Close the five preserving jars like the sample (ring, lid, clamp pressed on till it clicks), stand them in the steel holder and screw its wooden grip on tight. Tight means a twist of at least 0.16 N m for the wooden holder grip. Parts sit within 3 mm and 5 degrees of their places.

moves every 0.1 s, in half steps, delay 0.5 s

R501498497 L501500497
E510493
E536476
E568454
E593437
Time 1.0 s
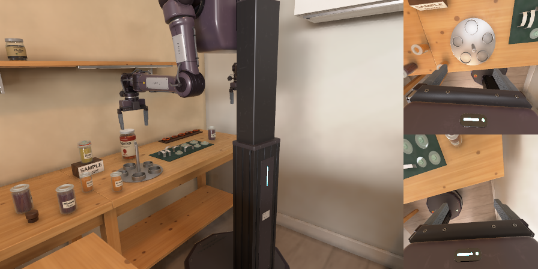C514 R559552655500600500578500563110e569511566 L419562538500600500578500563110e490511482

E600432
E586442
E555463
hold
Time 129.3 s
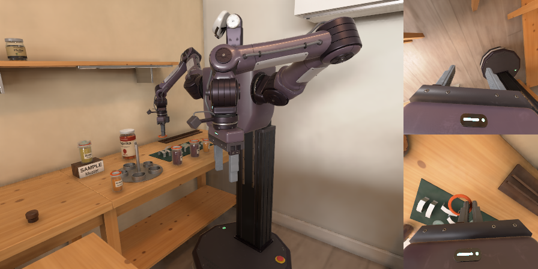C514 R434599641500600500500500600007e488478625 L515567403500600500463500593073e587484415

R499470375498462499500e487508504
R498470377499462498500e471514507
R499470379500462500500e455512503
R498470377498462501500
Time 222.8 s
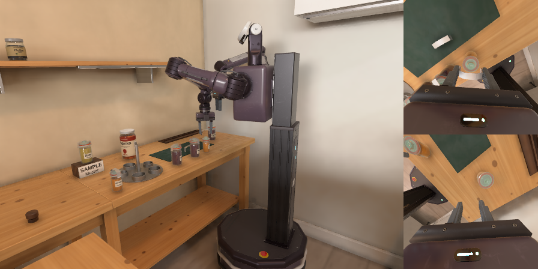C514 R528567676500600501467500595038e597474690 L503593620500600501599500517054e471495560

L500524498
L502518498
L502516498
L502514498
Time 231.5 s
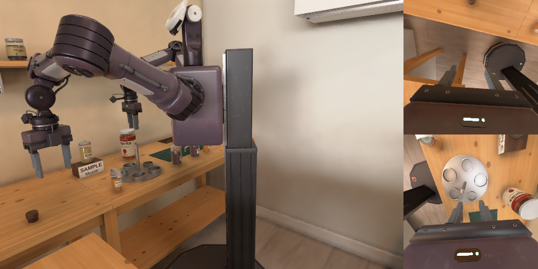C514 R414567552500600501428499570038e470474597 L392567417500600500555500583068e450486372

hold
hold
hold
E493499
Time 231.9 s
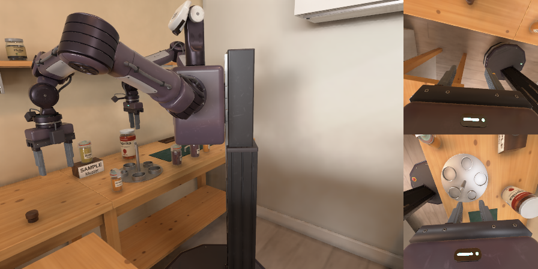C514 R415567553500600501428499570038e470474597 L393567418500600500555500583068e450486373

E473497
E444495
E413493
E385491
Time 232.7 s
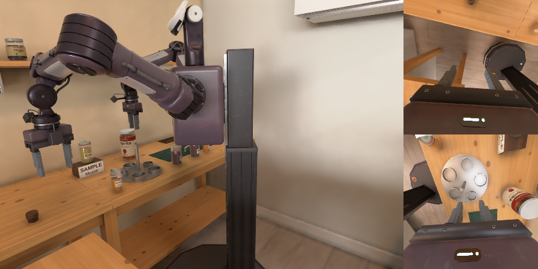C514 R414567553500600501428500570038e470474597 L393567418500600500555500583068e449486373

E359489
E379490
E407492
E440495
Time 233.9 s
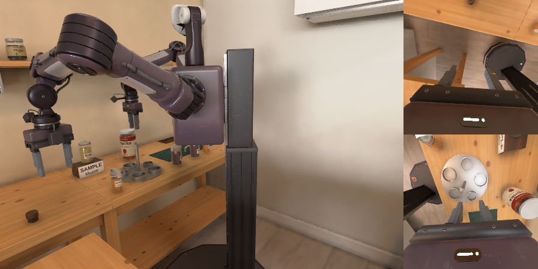C514 R414567553500600501428499570038e470474597 L393567418500600500555500583068e450486373

R533520538500478500540
R549530559500468500540
R561538572500462500540e569538542
R559538566499462502537e570540534
R554532559500464500500e564552533
R549530555503466499500e559546526
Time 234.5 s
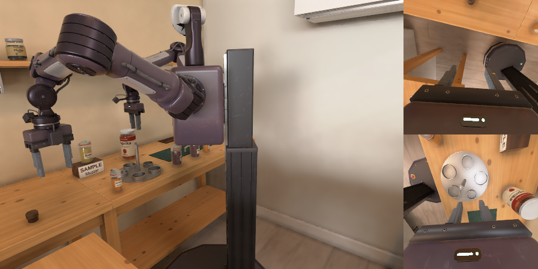C514 R418569557500600501423500563038e474476601 L393567418500600500555500583068e449486373

R547530554502468501500e561506503
R549530555502470501500e561472485
R551528556503470499500e552464479
R558536564501464498500e550464475
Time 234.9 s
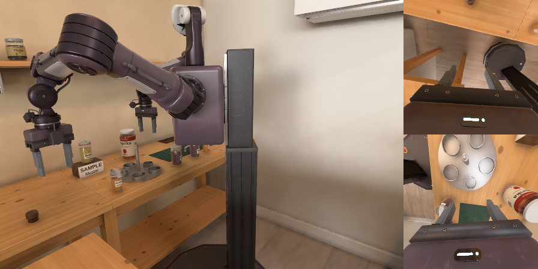C514 R430577571500600500408500539083e490487610 L393567418500600500555500583068e450486373

R569544578500456500500e550458466
R575548585500452500500
R576548586500450500500
R576548586500448500500
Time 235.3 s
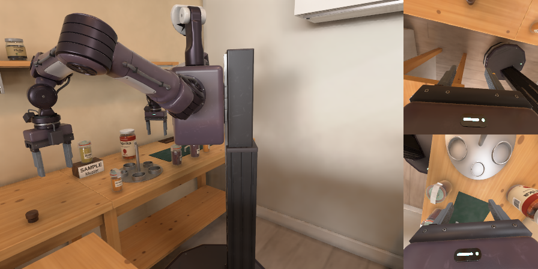C514 R440584583500600500401499516083e503485608 L393567418500600500555500583068e449486373

R577548584500450500500
R575546580500452500500
R569542578502454501500
R559536566502460501500
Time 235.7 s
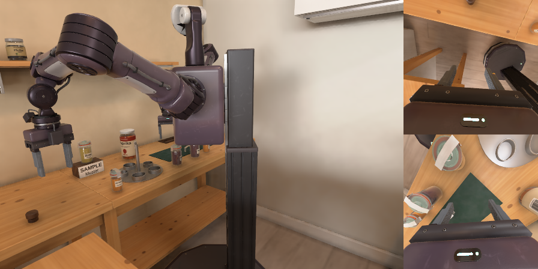C514 R455595601500600500402500481083e512477601 L393567418500600500555500583068e449486373

R545528549500470500500
R528514529501482498500
R511504510
hold
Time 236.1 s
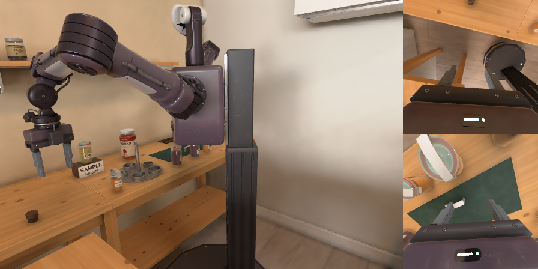C514 R470605619500600500415500447083e512475600 L393567418500600500555500583068e449486373

hold
hold
hold
hold
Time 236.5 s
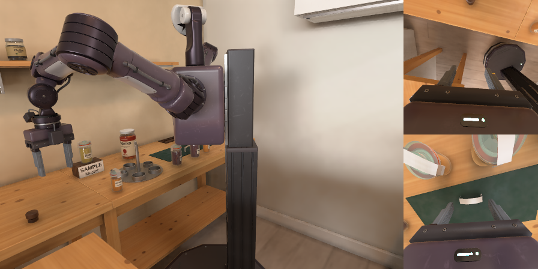C514 R477609627500600500424500435083e510476602 L393567419500600500555500583068e449486373

hold
R501498498
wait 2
R500520496501498503500
R498540495
R499542497
R502534501
R503524499
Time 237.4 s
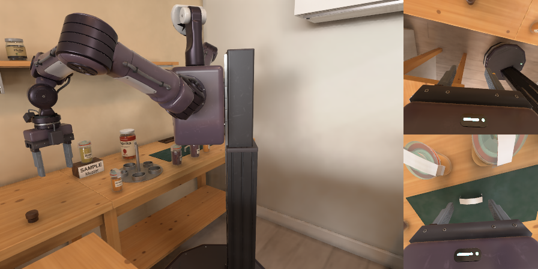C514 R477609627501600500424500435083e510476602 L393567418500600500555500583068e449486373

R501516498
R501506498
hold
hold
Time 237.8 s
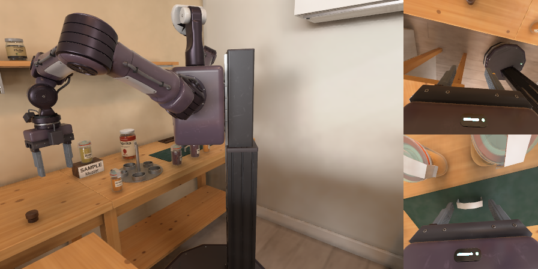C514 R476617626499600500425500434083e508482606 L393567419500600500555500583068e449486373

R501498498500500500473
hold
hold
hold
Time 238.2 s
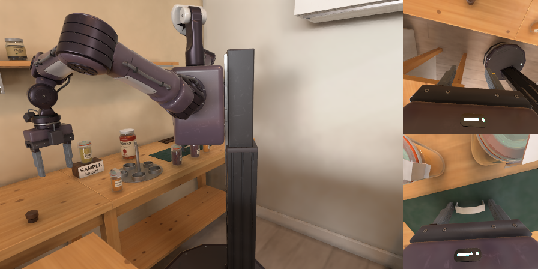C514 R476620626500600500425500434083e508484607 L393567419500600500555500583068e449486373

hold
hold
hold
hold
R503476499
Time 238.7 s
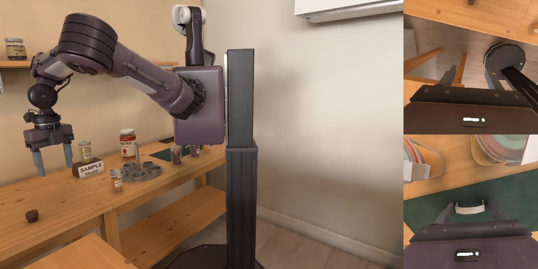C514 R476620626500600500425500434067e508484607 L393567419500600500555500583068e449486373

R505454504
R521444530
R539446557
R552452576
R559458586
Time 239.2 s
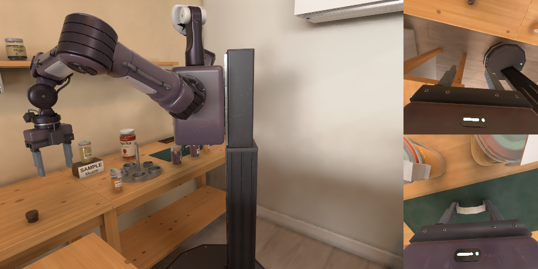C514 R476620626500600500425500434066e508482606 L393567419500600500555500583068e449486373

R559460589
R559458589 L501500498
R559458589
R559458589
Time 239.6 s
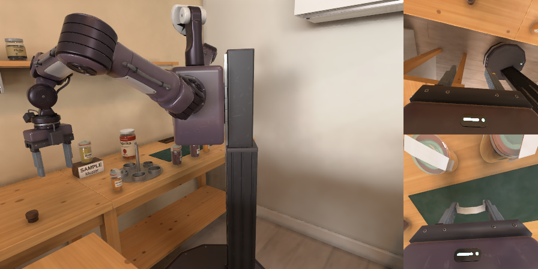C514 R482608635500600500425500434066e510475601 L393567418500600500555500583068e449486373

R559458589
R560460587
R557468585
R553476579
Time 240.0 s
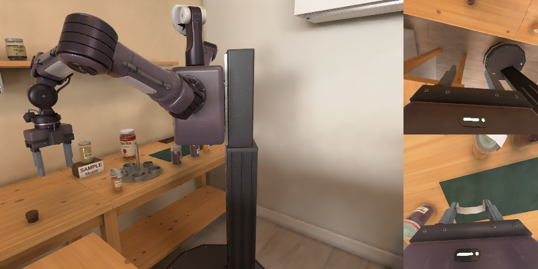C514 R494599655499600500425499434066e510475601 L393567419500600500555500583068e449486373

R544486566
R534494550
R519498525
hold
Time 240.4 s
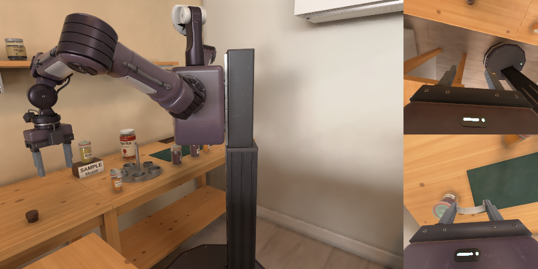C514 R507591674499600500425499434066e508481605 L393567419500600500555500583068e449486373

R503496499
hold
hold
hold
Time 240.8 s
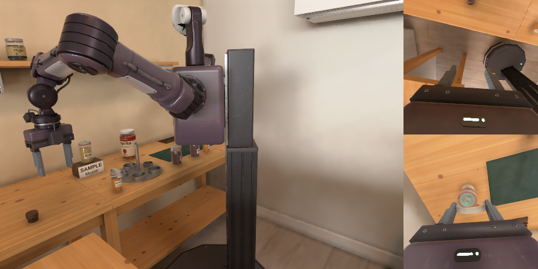C514 R515589688500600499425499434066e508490610 L393567419500600500555500583068e449486373

hold
R499514497
R498528499
R498534499
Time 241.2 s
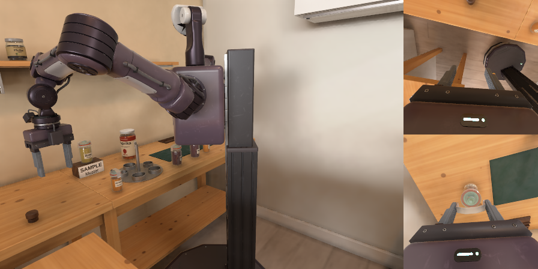C514 R516589688500600500425500434066e508490610 L393567418500600500555500583068e449486373

R500530500
R503528499
R503522499
R502516496
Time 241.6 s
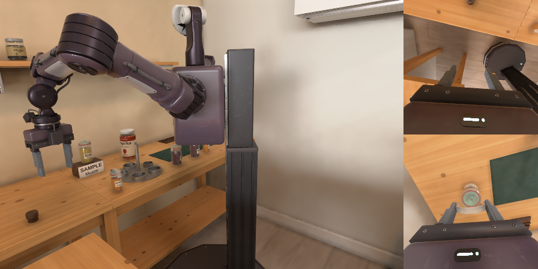C514 R515591688500600500425500434066e508492611 L393567418500600500555500583068e449486373

R501510498
R501510498
R501514498
R501518498
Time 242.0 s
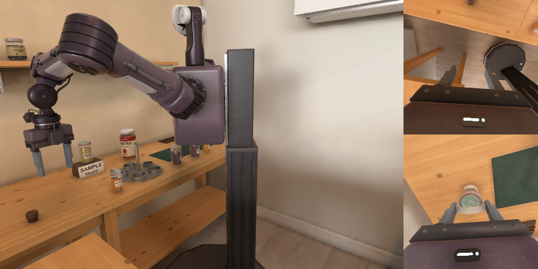C514 R515598688500600500425500434066e508496612 L393567419500600500555500583068e449486373

R501522498500500500500
hold
hold
hold
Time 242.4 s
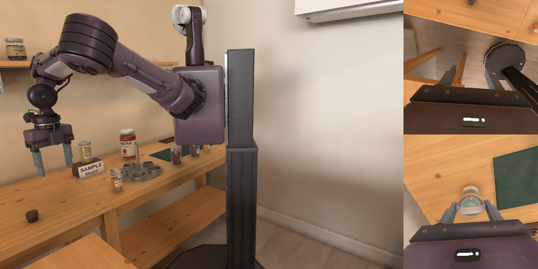C514 R515600688499600500425500434066e508498613 L393567418500600500555500583068e449486373

hold
R499510497
R499498497
R501490498
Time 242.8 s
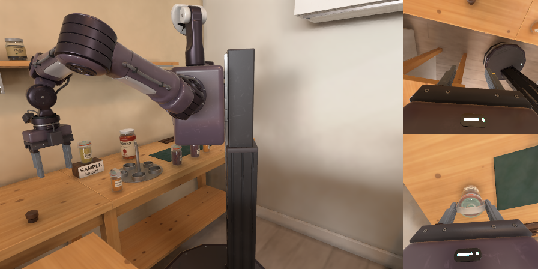C514 R515600688499600501425500434066e508498613 L393567418500600500555500583068e449486373

R501484498
hold
hold
R504492497
hold
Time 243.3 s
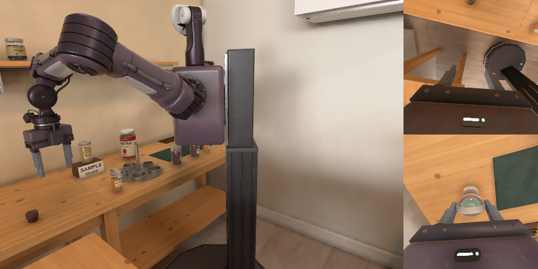C514 R515600688499600500425499434066e508497612 L393567419500600499555500583068e449486373

hold
hold
hold
R503498499
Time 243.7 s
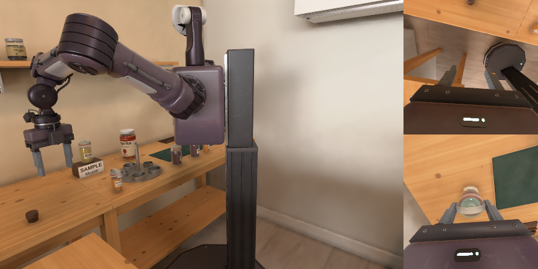C514 R515599688499600500425500434066e508496612 L393567418500600500555500583068e449486373

R503502499502500501500
R502504496
R502502496500500500514
hold
hold
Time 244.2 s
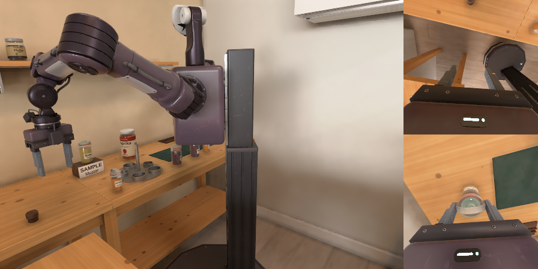C514 R515599688499600500425500434066e508496612 L393567419500600499555500583068e449486373

hold
hold
hold
R501496498
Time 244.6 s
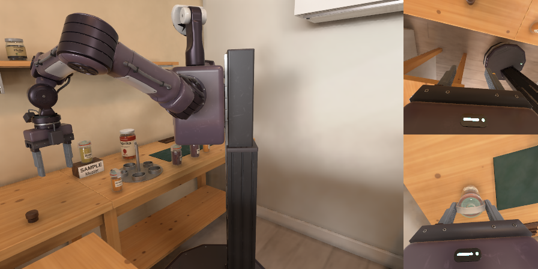C514 R515600688499600500425500434066e508497612 L393567419500600500555500583068e449486373

R501476498
R501456498500496500504
R502450496500480500500
R501460498500462500500
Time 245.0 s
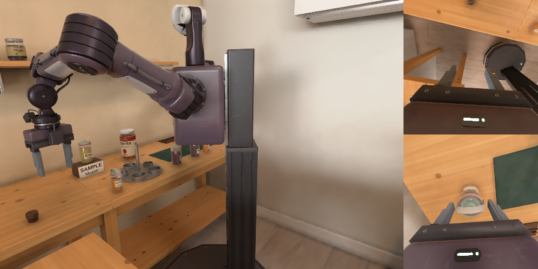C514 R515600688499600501425500434080e508496612 L393567418500600500555500583068e449486373

R503478499500448500500
R503492499500440500500
R501498498500438500500
R501500498500438500500
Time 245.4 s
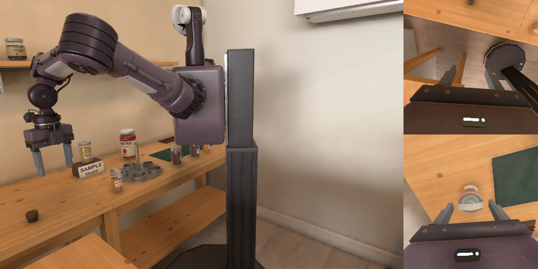C514 R515594688499600500427500432084e507492611 L393567419500600499555500583068e449486373

R501500498500438500500
R501498498500440500500
R503498499500442500500
R503498499500446500500
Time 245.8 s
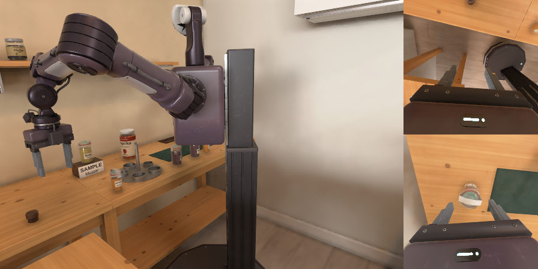C514 R515590688500600500460500408084e505490610 L393567419500600499555500583068e449486373

R502498496499456502500
R502500496501468503500
R501500498502482501500
R501498498
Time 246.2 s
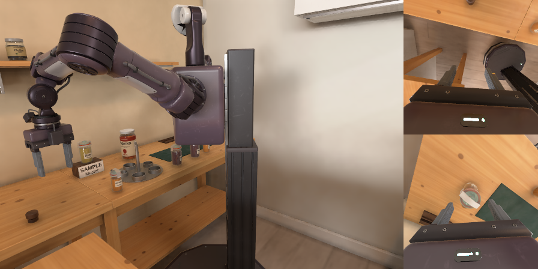C514 R515590688500600500506500400084e503490611 L393567418500600500555500583068e449486373

hold
hold
hold
R503524499500492500500
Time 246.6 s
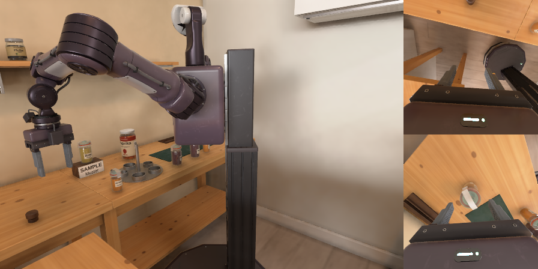C514 R515590688499600500535500406084e502491611 L393567419500600500555500583068e449486373

R502550501500486500500
R502554501498490499500
R502540501
R503528499
R502518496
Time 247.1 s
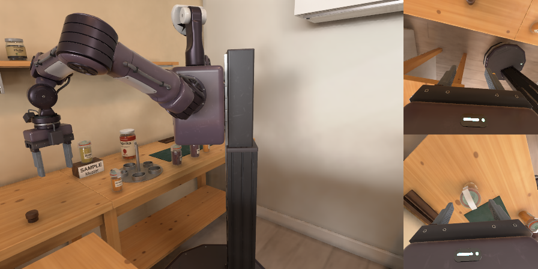C514 R515590688500600500537501407084e502492612 L393567418500600500555500583068e449486373

R502508496502500501500
hold
hold
R500498500500500500466
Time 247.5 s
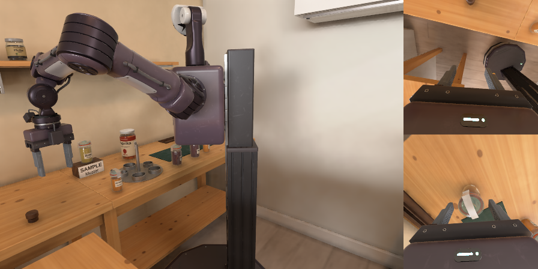C514 R515602689500600499543499410084e502500614 L393567419500600499555500583068e449486373

hold
hold
hold
hold
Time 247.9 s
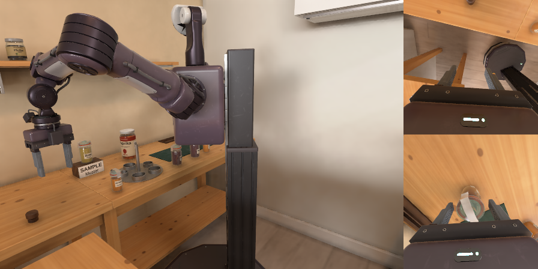C514 R515603689500600500543500409084e502500614 L393567418500600500555500583068e449486373

hold
hold
hold
R503474499
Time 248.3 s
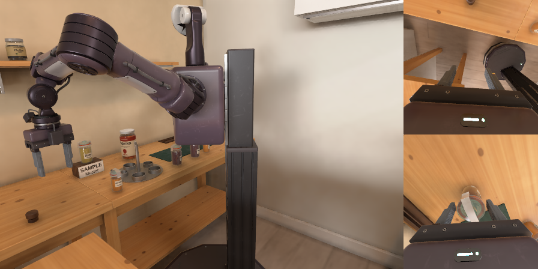C514 R515603689500600500543500409060e502500614 L393567419500600500555500583068e449486373

R499452493
R474446465e484428479
R446458432
R424474413
R415488404
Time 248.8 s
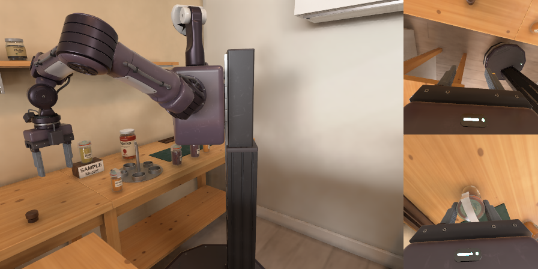C514 R515602689500600499543499409059e502499614 L393567419500600499555500583068e449486373

R414494401
R416494402
R416494402
R416494402
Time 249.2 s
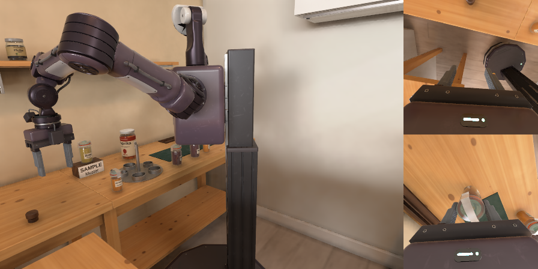C514 R505594677500600500543500410059e495482607 L393567418500600499555500583068e449486373

R416494402
R416494402e494468466
R416494402e528476478
R416494402e553490497
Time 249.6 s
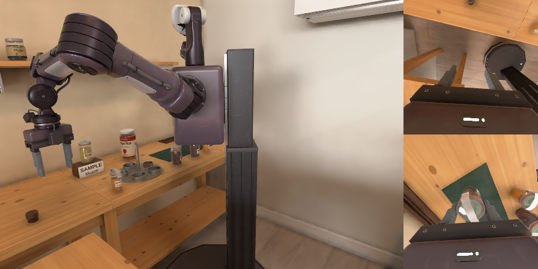C514 R486594655500600500543500409059e486469598 L393567419500600499555500583068e449486373

R417494400e560508513
R416494402e553528532
R416496402e539550548
R415494404e505550545
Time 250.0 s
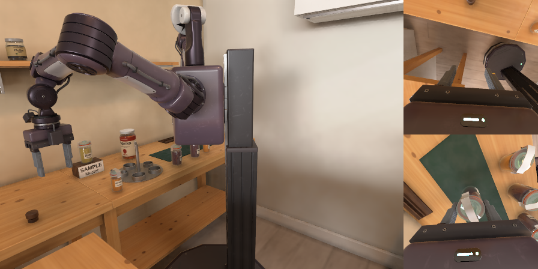C514 R467594634500600500542500409059e486461590 L392567418500600499555500583068e449486373

R415494404
R416494402
R417494400
R414494401e411522501
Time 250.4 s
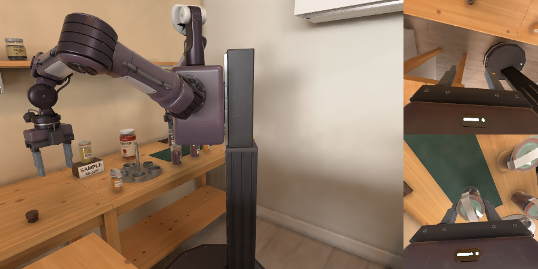C514 R448593612500600500543500410059e497467596 L393567418500600500555500583068e449486373

R414494403e398508482
R414494401e395504469
R418492403e404516469
R425492411e415530474
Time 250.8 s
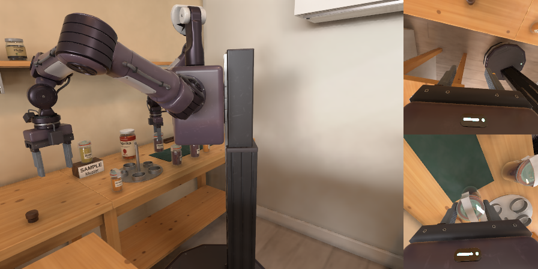C514 R430593591501600500542500409059e486474602 L392567418500600499555500583068e449486373

R440494427e432528476
R455494445e449524482
R476494471e471516491
hold
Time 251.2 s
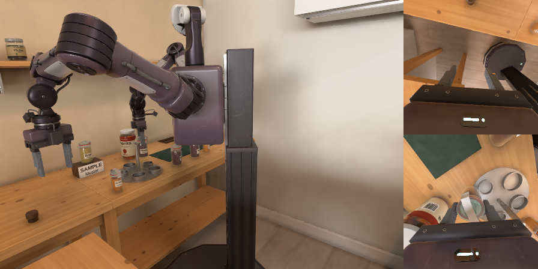C514 R411593570501600500542500409059e465477597 L392567418500600499555500583068e449486373

R502496501
hold
hold
hold
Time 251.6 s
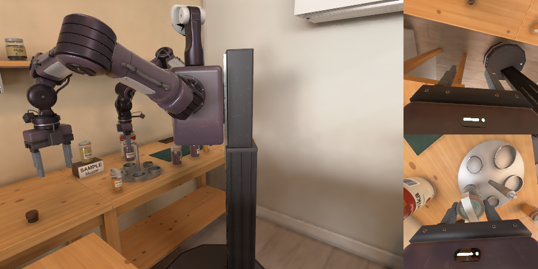C514 R401592558500600500542500409059e454482594 L392567418500600500555500583068e450486373

hold
hold
hold
R504496502
hold
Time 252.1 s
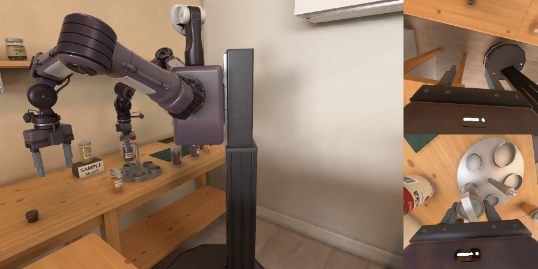C514 R401592558500600500542500409059e454482594 L393567418500600500555500583068e450486373

R502496501
hold
R503498499
R503514499
R503532499
R503536499
R501530498
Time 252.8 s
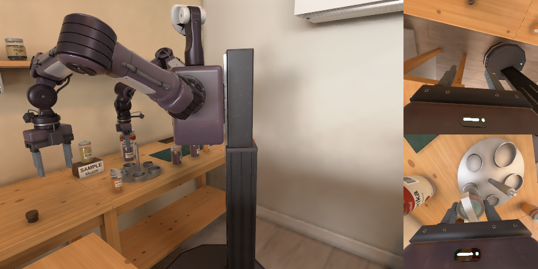C514 R401592559500600500542500409059e454482594 L393567418500600500555500583068e450486373

R501520498
R502512501
hold
R503498499
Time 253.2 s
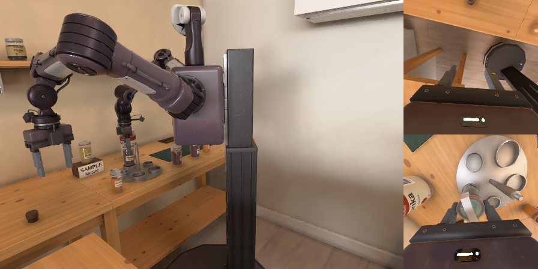C514 R401598558500600500543500409059e451484593 L393567418500600500555500583068e450486373

hold
hold
R503500499500500500514
hold
